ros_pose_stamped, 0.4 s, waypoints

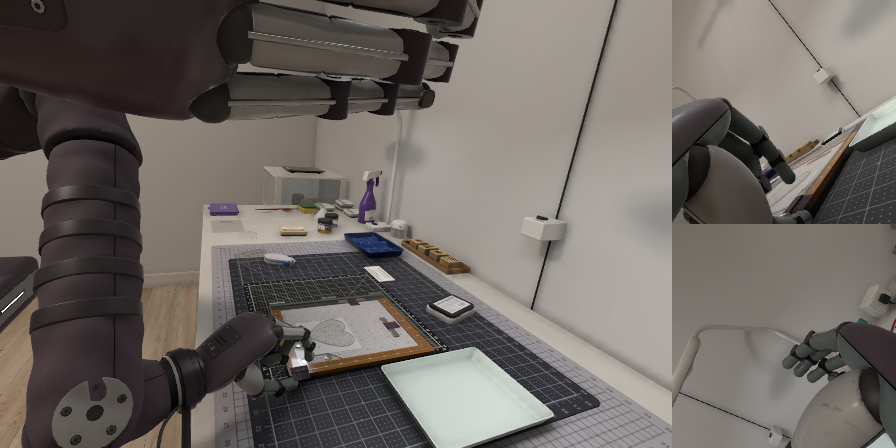R 536 -315 436, 73 67 14, 69 -72 -10, 114, tips 15 -24 137, 21 109 141, 4 109 141, -13 110 136, -28 111 118. L 597 -127 39, 70 31 -64, -59 -26 -76, 13, tips 15 -20 140, 15 -61 141, 7 -35 80, -9 -32 70, -22 -32 63. Camera 485 -503 366, 36 89 -27, 93 -35 8
right_pose: {position: {x: 0.5360, y: -0.3151, z: 0.4360}, orientation: {x: -0.624, y: -0.208, z: -0.686, w: 0.311}}
right_gripper: {position: 0.1142}
right_thumb: {thumb_x: 0.0151, thumb_y: -0.0244, thumb_z: 0.1374}
right_index: {index_x: 0.0211, index_y: 0.1092, index_z: 0.1406}
right_middle: {middle_x: 0.0039, middle_y: 0.1095, middle_z: 0.1405}
right_ring: {ring_x: -0.0126, ring_y: 0.1100, ring_z: 0.1359}
right_little: {little_x: -0.0281, little_y: 0.1111, little_z: 0.1181}
left_pose: {position: {x: 0.5972, y: -0.1266, z: 0.0390}, orientation: {x: -0.760, y: 0.494, z: -0.231, w: 0.353}}
left_gripper: {position: 0.0134}
left_thumb: {thumb_x: 0.0147, thumb_y: -0.0199, thumb_z: 0.1396}
left_index: {index_x: 0.0154, index_y: -0.0615, index_z: 0.1406}
left_middle: {middle_x: 0.0067, middle_y: -0.0351, middle_z: 0.0800}
left_ring: {ring_x: -0.0089, ring_y: -0.0320, ring_z: 0.0701}
left_little: {little_x: -0.0221, little_y: -0.0316, little_z: 0.0631}

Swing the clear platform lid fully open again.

right_pose: {position: {x: 0.5359, y: -0.3152, z: 0.4361}, orientation: {x: -0.623, y: -0.208, z: -0.687, w: 0.311}}
left_pose: {position: {x: 0.6016, y: -0.1002, z: 0.1284}, orientation: {x: -0.819, y: 0.455, z: -0.236, w: 0.258}}
left_gripper: {position: 0.0110}
left_thumb: {thumb_x: 0.0146, thumb_y: -0.0227, thumb_z: 0.1397}
left_index: {index_x: 0.0154, index_y: -0.0610, index_z: 0.1407}
left_middle: {middle_x: 0.0066, middle_y: -0.0351, middle_z: 0.0801}
left_ring: {ring_x: -0.0088, ring_y: -0.0320, ring_z: 0.0702}
